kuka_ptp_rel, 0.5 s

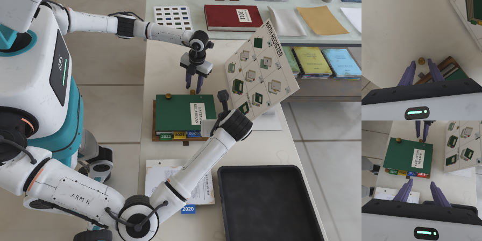R joints 65 31 -50 77 -96 89 -44, 569 -113 961, 7 49 -87, 99 -14 0, 60. L joints 62 24 -59 63 -121 93 77, 580 217 818, 1 1 -100, 73 -68 0, 42. Torso joints 370. Base. Camera 346 -534 1656, 14 56 -81, 98 -18 5

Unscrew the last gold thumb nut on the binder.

L: PTP_REL {A1 6.11, A2 1.71, A3 -0.44, A4 3.96, A5 4.63, A6 6.50, A7 -16.03}
L: GRIP(45.0)
